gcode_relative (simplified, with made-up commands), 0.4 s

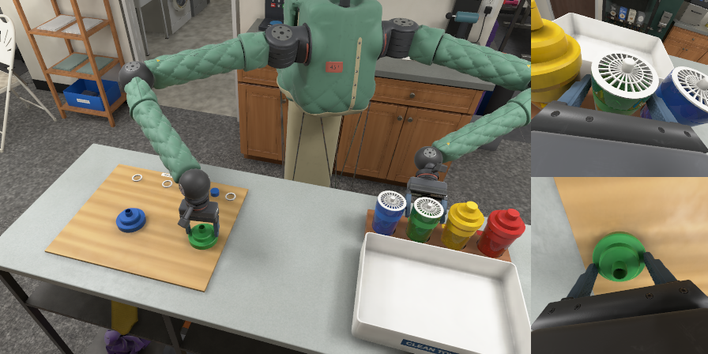R 646 -606 44, 0 0 -100, -30 -95 0, 82. L 765 78 117, 85 -39 -34, -42 -91 0, 92. Base. Camera 1441 -554 987, -73 14 -67, 18 98 1

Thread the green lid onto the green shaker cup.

T1 G91 G1 X0.3 Y-0.2 Z-0.4 A0.1 B0.1 C0.0 S28.6
